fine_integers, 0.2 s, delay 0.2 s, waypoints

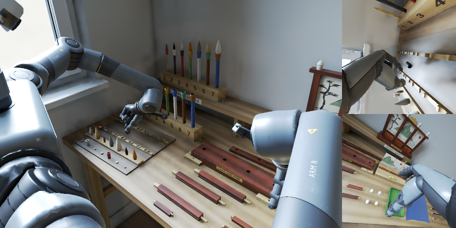R 538 -279 262, 0 0 -100, 100 0 0, 96, tips 17 -13 122, 29 106 123, 6 107 125, -18 107 121. L 434 477 65, -57 17 -81, -21 -98 -6, 12, tips 16 -26 124, 25 -66 125, 6 -44 75, -13 -40 67. Base. Camera 113 -542 711, 41 77 -49, 87 -49 -5
53830,-27929,26243,-22209,-22212,3,9600,1683,-1274,12192,2906,10598,12349,560,10701,12461,-1797,10680,12108,43421,47686,6522,-28604,2715,9228,1239,1645,-2624,12403,2527,-6643,12491,560,-4382,7489,-1308,-3998,6668,0,0,0

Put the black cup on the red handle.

53815,-27941,26246,-22215,-22212,-10,9600,1682,-1267,12194,2905,10594,12350,560,10697,12462,-1797,10676,12109,43814,47541,6437,-26946,6790,8915,1288,1652,-2600,12406,2493,-6662,12588,560,-4383,7500,-1310,-3997,6679,3,0,-4
